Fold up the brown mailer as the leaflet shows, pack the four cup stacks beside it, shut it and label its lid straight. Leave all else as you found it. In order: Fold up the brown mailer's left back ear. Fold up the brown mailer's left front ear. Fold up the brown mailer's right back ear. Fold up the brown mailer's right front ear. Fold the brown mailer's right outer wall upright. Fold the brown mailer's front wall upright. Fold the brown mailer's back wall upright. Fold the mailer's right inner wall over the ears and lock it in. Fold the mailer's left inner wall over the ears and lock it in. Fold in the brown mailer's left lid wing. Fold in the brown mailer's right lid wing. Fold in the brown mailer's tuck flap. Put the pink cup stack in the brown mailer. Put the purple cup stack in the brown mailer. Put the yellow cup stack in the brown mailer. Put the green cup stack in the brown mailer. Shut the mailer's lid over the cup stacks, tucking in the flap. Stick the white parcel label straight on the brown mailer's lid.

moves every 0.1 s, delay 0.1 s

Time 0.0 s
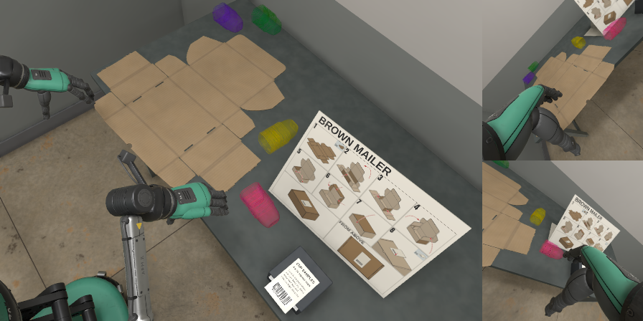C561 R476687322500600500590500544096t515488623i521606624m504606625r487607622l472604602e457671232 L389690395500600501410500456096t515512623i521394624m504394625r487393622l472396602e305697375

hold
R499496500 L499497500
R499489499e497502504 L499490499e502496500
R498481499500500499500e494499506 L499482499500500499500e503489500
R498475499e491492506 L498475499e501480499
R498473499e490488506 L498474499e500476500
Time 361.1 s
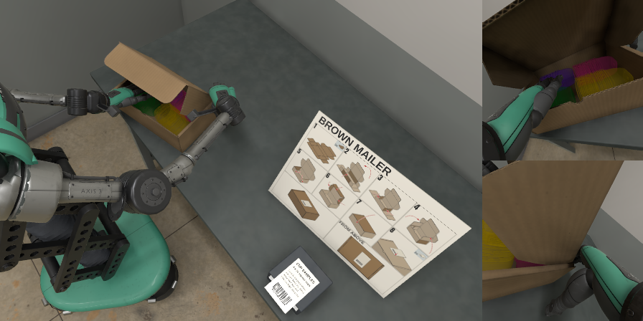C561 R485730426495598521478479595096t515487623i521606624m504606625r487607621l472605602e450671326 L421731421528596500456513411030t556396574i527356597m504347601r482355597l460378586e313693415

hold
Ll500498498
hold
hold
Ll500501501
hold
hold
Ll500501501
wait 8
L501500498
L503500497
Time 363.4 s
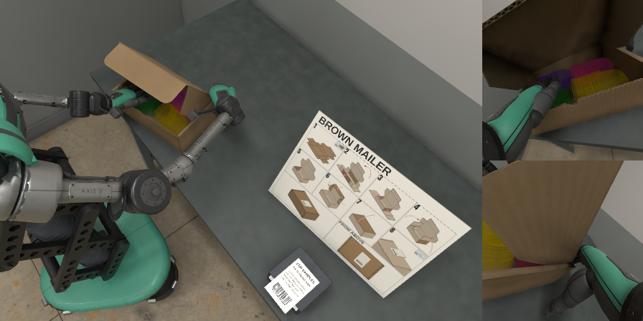C561 R485730426495598521478479595096t515487623i521606624m504606625r487607621l472605602e450671326 L423731420528596500456513411030t556396574i527356597m504347601r482355597l460377585e315694414

L504500496
hold
hold
hold
hold
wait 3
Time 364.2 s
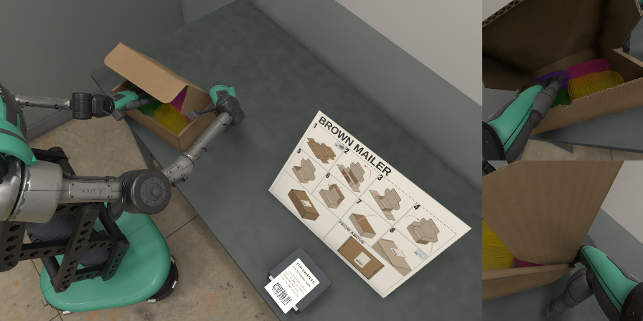C561 R485730426495598521478479595096t515487623i521606624m504606625r487607621l472605602e450671326 L425731418528596500456513411030t556396574i527356597m504347601r482355597l460377585e317695413

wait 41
L499499501
L497498502
L496498502
L495499502
L495500502
L495501503
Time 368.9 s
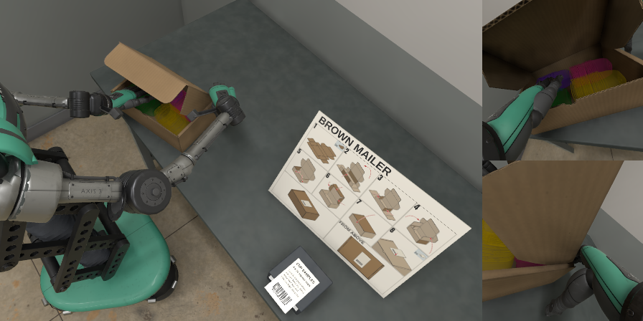C561 R485730426495598521478479595096t515487623i521606624m504606625r487607621l472605602e450671326 L423730419528596500456513411030t556396574i527356597m504347601r482355597l460377585e315694413

L497501502
L499502501
L500502500
L499503500
L499503500
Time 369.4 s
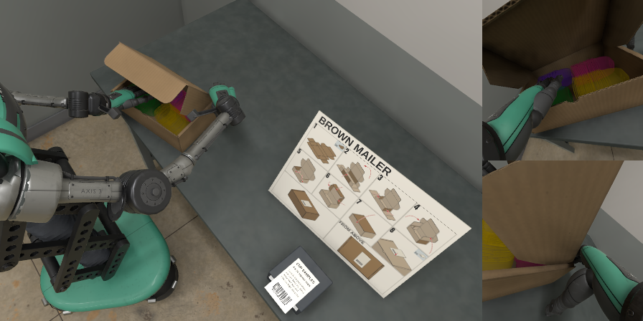C561 R485730426495598521478479595096t515487623i521606624m504606625r487607621l472605602e450671326 L422731420528596500456513411030t556396574i527356597m504347601r482355597l460377585e314694414

L500504500
L500504500
L500499500500500500500r500501501
L500499500499500500500
Ll500502502
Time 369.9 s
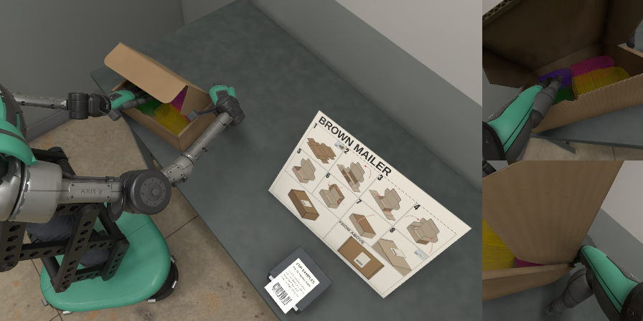C561 R485730426495598521478479595096t515487623i521606624m504606625r487607621l472605602e450671326 L422732420528596502456514411030t556396574i527356597m504347601r483355597l460377584e314694414

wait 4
Lr499501501
hold
hold
Ll500502502
hold
hold
Ll500502503
Ll500501502
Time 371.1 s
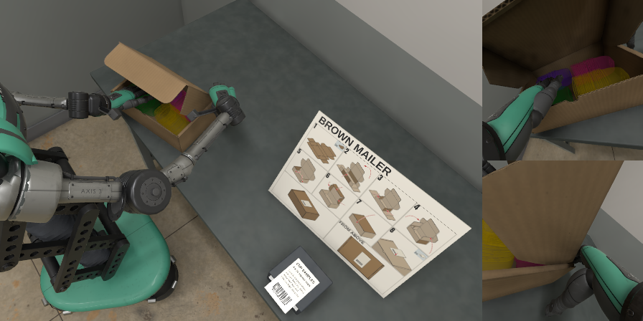C561 R485730426495598521478479595096t515487623i521606624m504606625r487607621l472605602e450671326 L422732420528596501456514411030t556396574i527356597m504347601r482355597l460377585e314694414

Ll500502503
Ll500502502
Ll499501501
hold
Ll499502502
Ll500501502
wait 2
Lr500501501l500503503
hold
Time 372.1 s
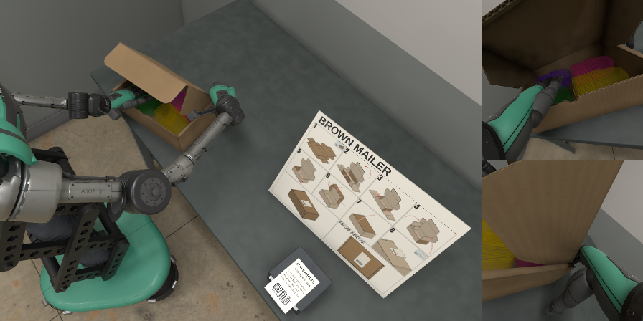C561 R485730426495598521478479595096t515487623i521606624m504606625r487607621l472605602e450671326 L422732420528596501456514411030t556396574i527356597m504347601r482355597l460377585e314694414

hold
L501501499l500501501
L502502498
L504502497
L505502496r501500501
L505502495r501500501
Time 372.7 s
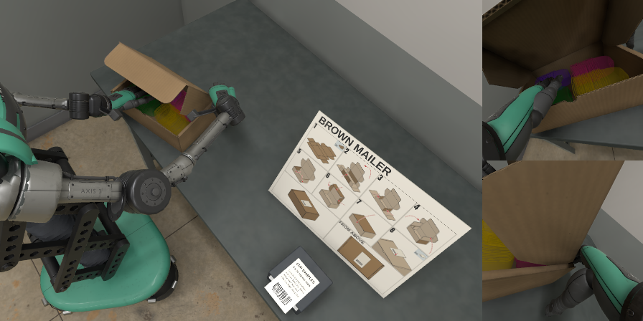C561 R485730426495598521478479595096t515487623i521606624m504606625r487607621l472605602e450671326 L423732420528596501457514411030t556396574i527356597m504347601r482355597l460377584e314694413

L505501495
L506501495r500501501l501503503
L506502496
L503502497r500501501
hold
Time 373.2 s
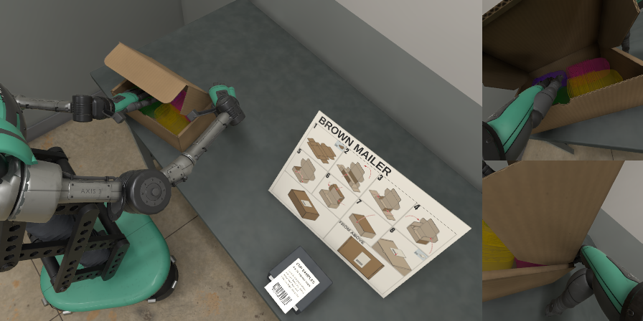C561 R485730426495598521478479595096t515487623i521606624m504606625r487607621l472605602e450671326 L425732418528596502457514411030t556396574i527356597m504347601r482354597l459377585e317695412

L501502498r500502502l501503503
Lr500501500
Lr500501501l502503504
Ll501502502
Lr500500499
Lr500500499l502502503
Lr500500498l502502502
Lr500500498
Lr500499497l501502502
Lr500499496
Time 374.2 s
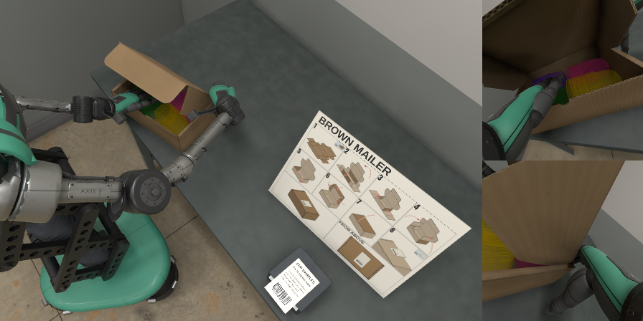C561 R485730426495598521478479595096t515487623i521606624m504606625r487607621l472605602e450671326 L426732418528596502457515411030t556396574i527356597m504347601r483355598l460378585e317695411

Lr499498495l501501502
Lr499498495l501502503
Lr499500500l501503504
Lr500502504
Lr500502504
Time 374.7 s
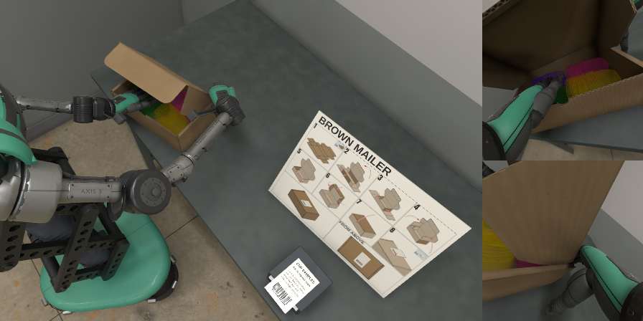C561 R485730426495598521478479595096t515487623i521606624m504606625r487607621l472605602e450671326 L426732417528596502457514411030t556396574i527356597m504347601r482353593l460376584e317695411

hold
Lr500501501
hold
hold
Lr500501501
Lr501501502l500504504
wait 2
Lr500501501
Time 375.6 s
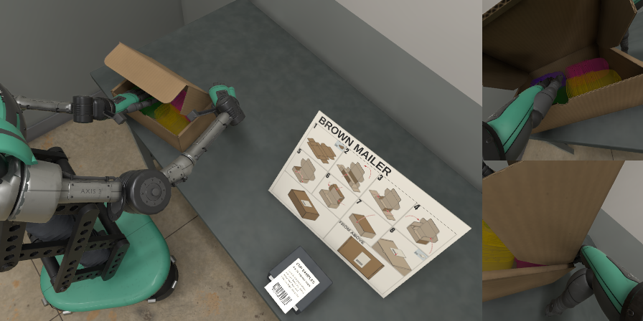C561 R485730426495598521478479595096t515487623i521606624m504606625r487607621l472605602e450671326 L426732417528596502457514411030t556396574i527356597m504347601r483355597l460377585e317695411

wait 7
Ll501503503
hold
hold
Ll501503504
hold
hold
hold
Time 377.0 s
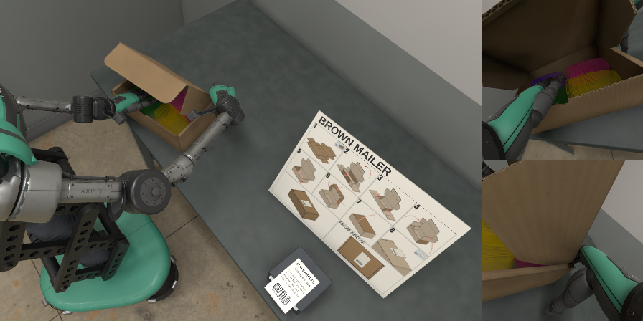C561 R485730426495598521478479595096t515487623i521606624m504606625r487607621l472605602e450671326 L426732417528596502457514411030t556396574i527356597m504347601r482355597l460377585e317695411

hold
hold
hold
Ll500503503
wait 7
Lr500501500
Lr499500500
Lr499500500
Lr500501501
Lr500500501
hold
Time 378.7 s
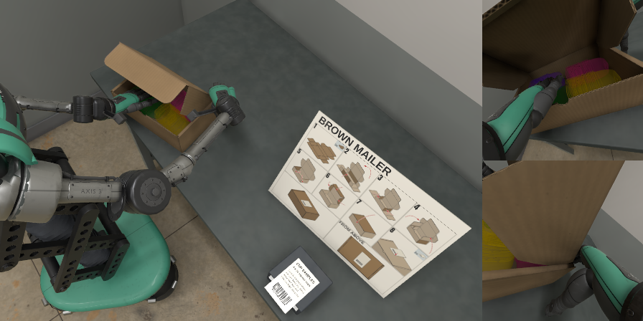C561 R485730426495598521478479595096t515487623i521606624m504606625r487607621l472605602e450671326 L426732417528596502457514411030t556396574i527356597m504347601r482355597l460377585e317695411

Lr500500501
Lr501502502
Lr501504504
Lr501503503
Lr500500499
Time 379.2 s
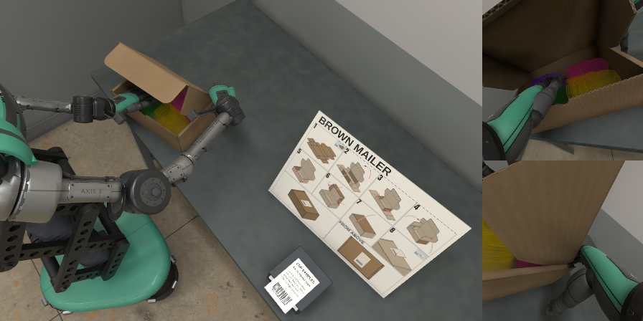C561 R485730426495598521478479595096t515487623i521606624m504606625r487607621l472605602e450671326 L426732417528596502457514411030t556396574i527356597m504347601r482355598l460377585e317695411

Lr500500499
hold
Lr500501501
Lr500500501
Lr500499500
hold
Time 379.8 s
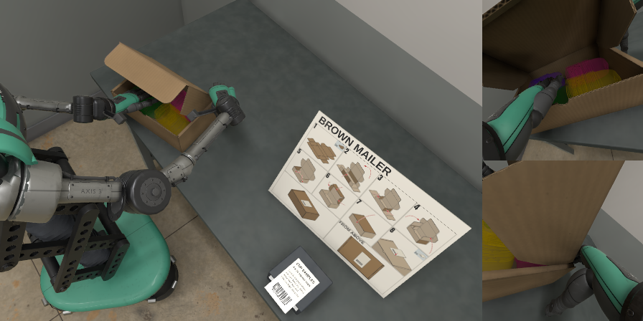C561 R485730426495598521478479595096t515487623i521606624m504606625r487607621l472605602e450671326 L426732417528596502457514411030t556396574i527356597m504347601r483355597l460377585e317695411

Lr500501501l501503504
Lr500501501
Lr499500500
Ll501502502
L502499498r500501500
L503496498r500501501
L503491503l501503503
L502489510499500500500
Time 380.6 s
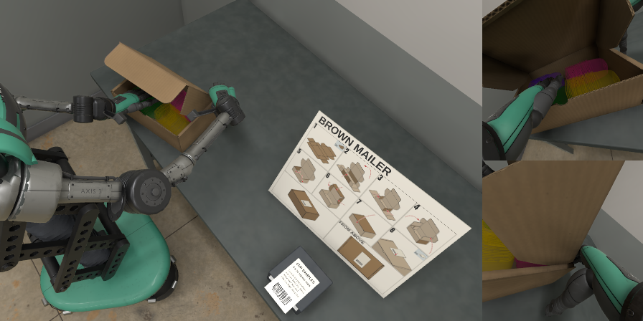C561 R485730426495598521478479595096t515487623i521606624m504606625r487607621l472605602e450671326 L426731417527596501457514411030t556396574i527356597m504347601r482355597l461378586e318695411

L501493520500499501500l499499499
L501498528500499502500l499498498
L501501530501500502500l499498498
L501502526501500502500
L500506515
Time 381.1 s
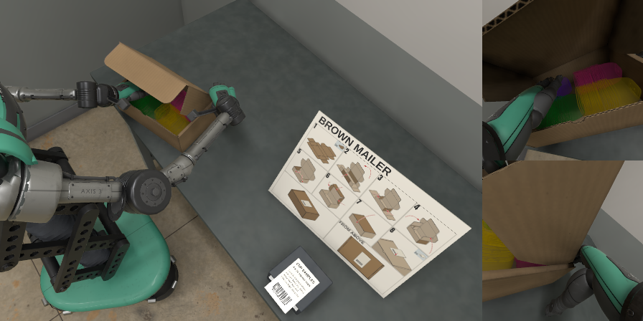C561 R485730426495598521478479595096t515487623i521606624m504606625r487607621l472605602e450671326 L427729427525597501457513411030t556396574i527356596m504347601r482355598l460378586e319694416

L500508505
L499506500
L500504499m500501502
L503503497m500501502e504500502
L507502495
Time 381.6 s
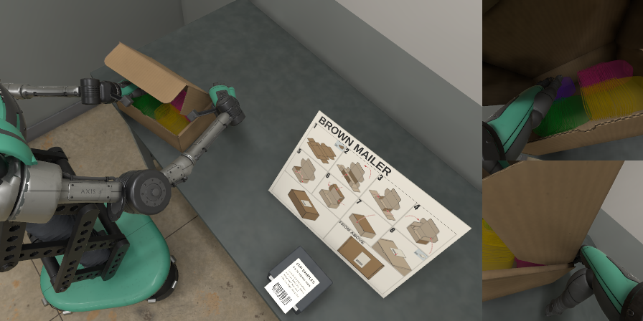C561 R485730426495598521478479595096t515487623i521606624m504606625r487607621l472605602e450671326 L427731431525597503457513411030t556396574i527356596m505346601r483354596l460377586e319694417

L508502493m500501502
L509501492r500503503
L509500492
L507497492499501501500m501503503r501504504
L504491492500501503500m501504504r501503504
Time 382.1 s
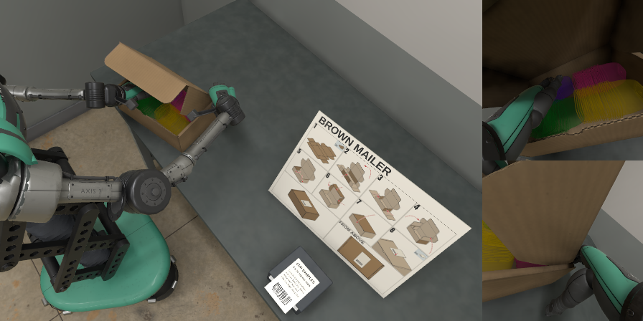C561 R485730426495598521478479595096t515487623i521606624m504606625r487607621l472605602e450671326 L431731429525597503457514411031t556396574i527356596m504345601r482354596l460377586e323695416

L500484490501500504500r501503504
L496480484502500505500m500499499r500499500
L493480477503500506500r500499498
L492481473503501506500m500498498r500498498
L493483475503501506500
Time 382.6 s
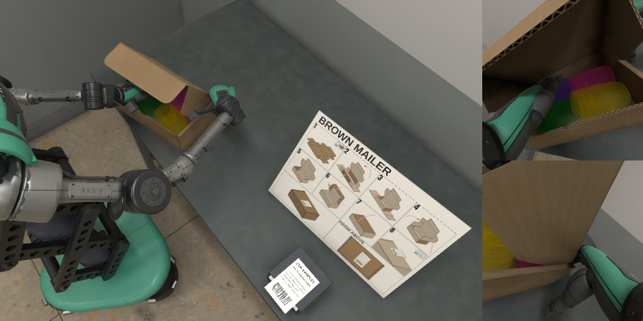C561 R485730426495598521478479595096t515487623i521606624m504606625r487607621l472605602e450671326 L430724422518598506456513411030t556396574i527356596m504347603r483356599l460377586e327696412

L495490486
hold
hold
L500501500
hold
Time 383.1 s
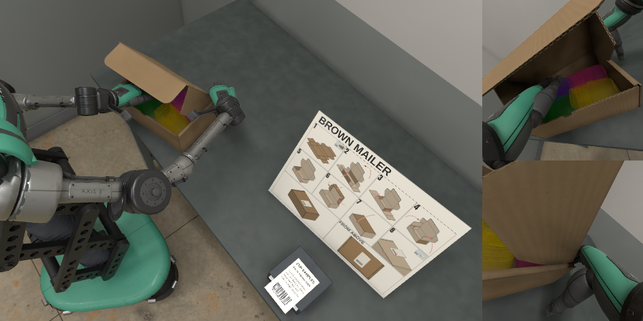C561 R485730426495598521478479595096t515487623i521606624m504606625r487607621l472605602e450671326 L427719415513599508455513412030t556396574i527356596m504347602r483355598l460377586e330696410

hold
L501500499
hold
hold
hold
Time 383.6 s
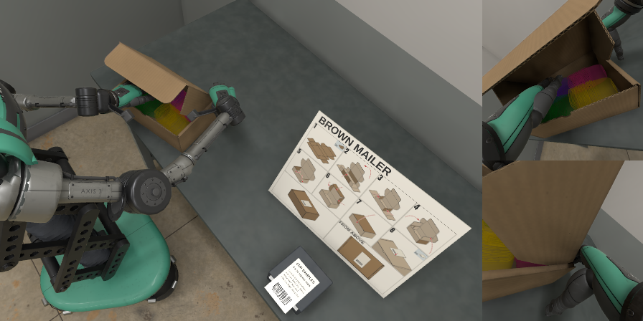C561 R485730426495598521478479595096t515487623i521606624m504606625r487607621l472605602e450671326 L428719415513599508455513412030t556396574i527356596m504347602r483355598l460377586e330696409

hold
hold
hold
hold
hold
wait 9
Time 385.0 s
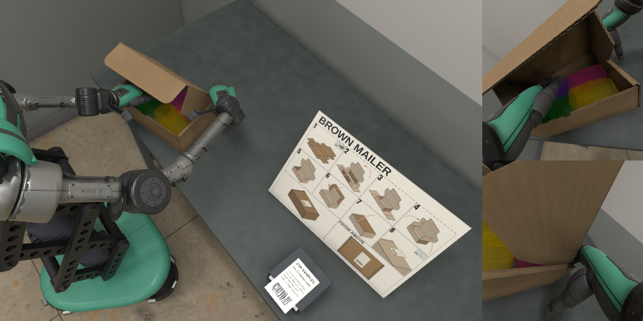C561 R485730426495598521478479595096t515487623i521606624m504606625r487607621l472605602e450671326 L428720415512599508455513412030t556396574i527356596m504347602r483355598l460377586e330696409

hold
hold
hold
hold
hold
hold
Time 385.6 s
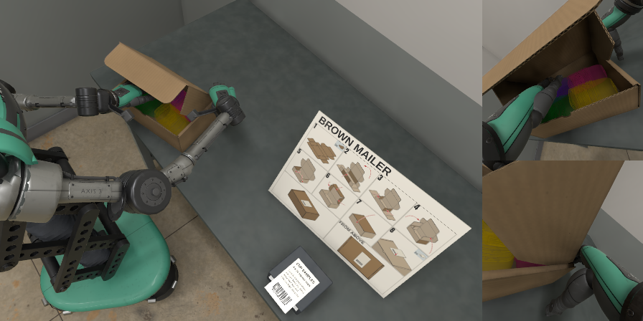C561 R485730426495598521478479595096t515487623i521606624m504606625r487607621l472605602e450671326 L428719415513599508455513412030t556396574i527356596m504347602r483355598l460377586e330696409

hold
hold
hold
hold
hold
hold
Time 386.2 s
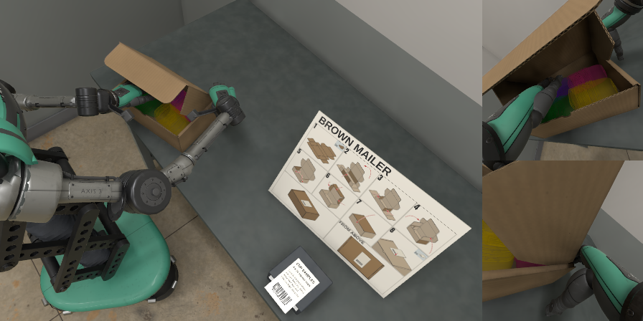C561 R485730426495598521478479595096t515487623i521606624m504606625r487607621l472605602e450671326 L428719415513599508455513412030t556396574i527356596m504347602r483355598l460377586e330696409

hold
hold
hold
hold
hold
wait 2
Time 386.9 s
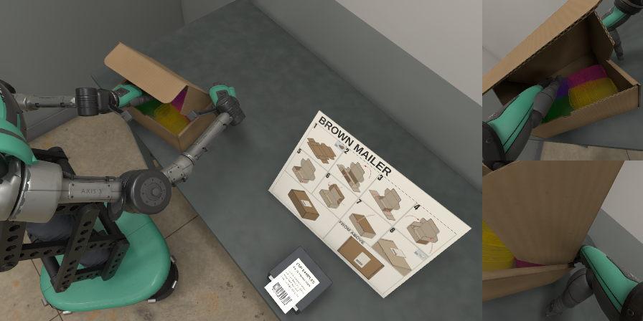C561 R485730426495598521478479595096t515487623i521606624m504606625r487607621l472605602e450671326 L428719415513599508455513412030t556396574i527356596m504347602r483355598l460377586e330696409

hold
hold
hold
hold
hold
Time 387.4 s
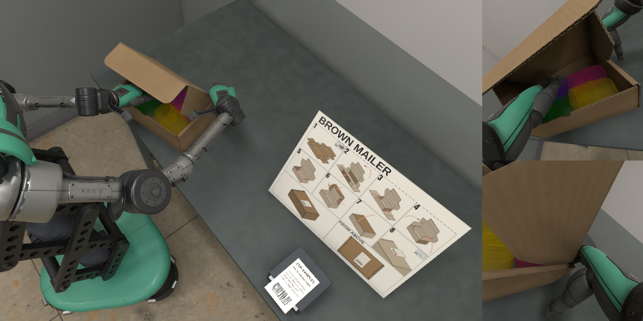C561 R485730426495598521478479595096t515487623i521606624m504606625r487607621l472605602e450671326 L428719415513599508455513412030t556396574i527356596m504347602r483355598l460377586e330696409

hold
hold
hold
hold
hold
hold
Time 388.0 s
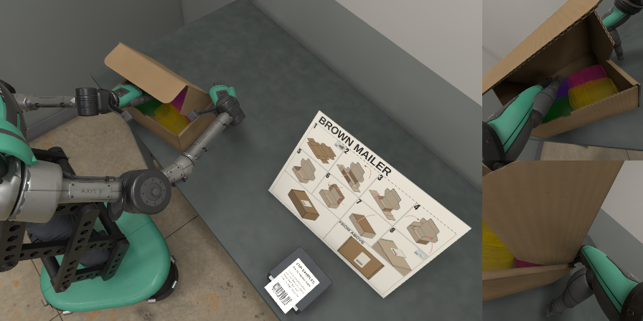C561 R485730426495598521478479595096t515487623i521606624m504606625r487607621l472605602e450671326 L428719415512599508455513412030t556396574i527356596m504347602r483355598l460377586e330696409

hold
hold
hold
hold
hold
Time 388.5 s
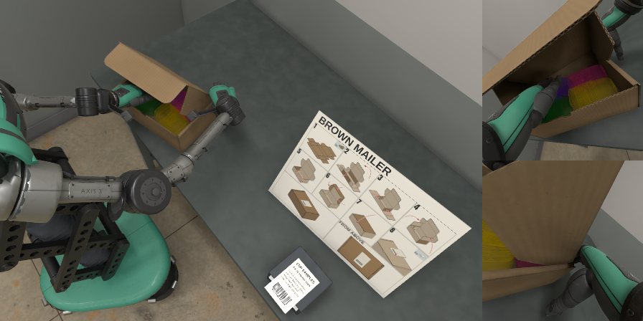C561 R485730426495598521478479595096t515487623i521606624m504606625r487607621l472605602e450671326 L428720415512599508455513412030t556396574i527356596m504347602r483355598l460377586e330696409

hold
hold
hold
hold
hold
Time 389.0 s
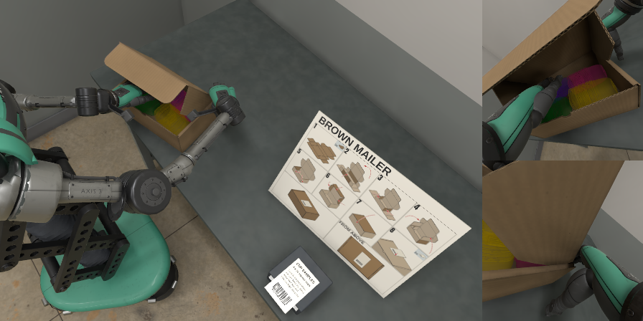C561 R485730426495598521478479595096t515487623i521606624m504606625r487607621l472605602e450671326 L428719415513599508455513412030t556396574i527356596m504347602r483355598l460377586e330696409

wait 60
L499499500
L494496500
L488492500
L485491501
L486491501e491499505
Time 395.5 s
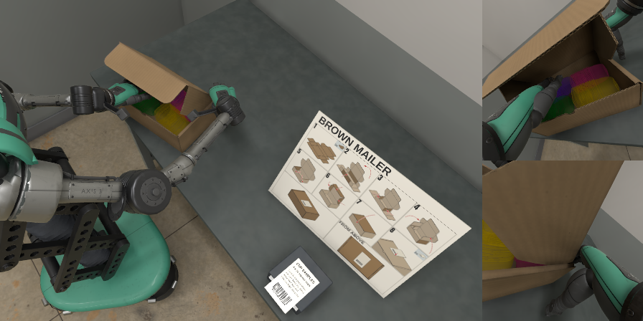C561 R485730426495598521478479595096t515487623i521606624m504606625r487607621l472605602e450671326 L424717415513599508455513412030t556396574i527356596m504347602r483355598l460377586e328696410

L491494500e495499505
hold
hold
hold
Lt503502501i500502502r500500499
Lt519519512i498510511m500506506r500501501
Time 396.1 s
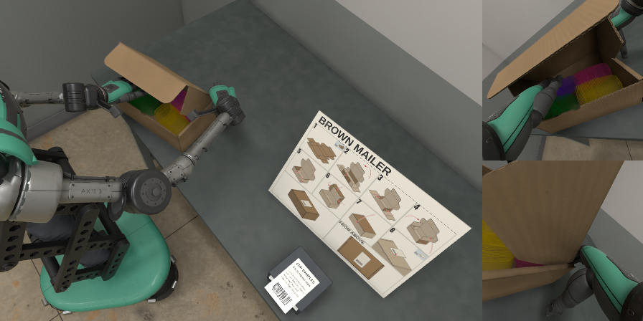C561 R485730426495598521478479595096t515487623i521606624m504606625r487607621l472605602e450671326 L421715415513599508455513412030t556396574i527356597m504347602r483355598l460377586e325696411

Lt521548530i496518518m500517514r502510509l502503503
Lt500576544i495527521m500531519r503519515l505505506
Lt457591540i496527517m500540516r504525518l509512512
Lt445573522m500530509r503527515l509513512
Lt457543506i499511506r502520509l506510508
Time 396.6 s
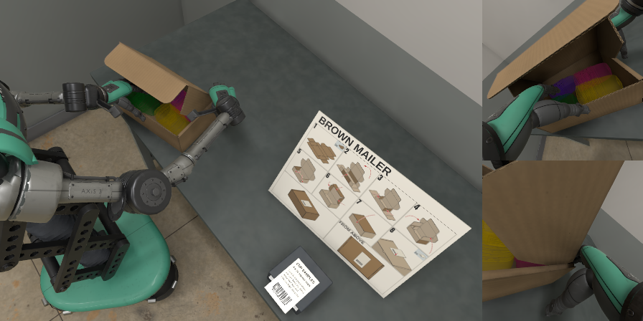C561 R485730426495598521478479595096t515487623i521606624m504606625r487607621l472605602e450671326 L421715415512599508455513412081t552481624i522387621m504384623r486377615l467385594e325696411

Lt480521497l503504503
Ll502504503
L500501502501499499500t493497500i500504502m500504501r500505501l501504503
L498503508504497494500t494492501i500508501m500510500r500510501l501507504
L496506513507496489500t496491501i500510501m500512500r500512500l501509505
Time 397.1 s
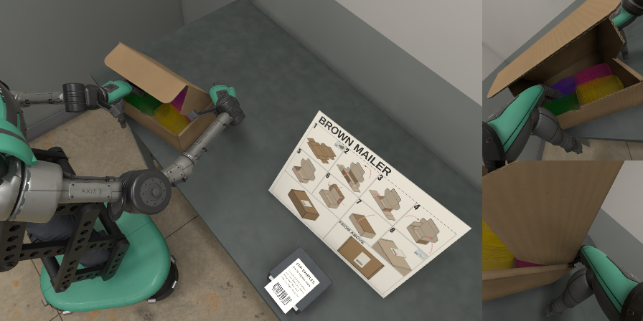C561 R485730426495598521478479595096t515487623i521606624m504606625r487607621l472605602e450671326 L422716416514599509456515411096t518509624i521396625m504395625r487395621l472397603e325696411

L495508516508495487500t499494500i500506500m500505500r500505500l500503502
L495508516508495487500t500499500i500499500r500504500l500503502
L496508515508495488500t500492501i500503500m500502500
L496509513507496489500t500499500i500502500
L497510509504497492500t500493500i500504500m500502500
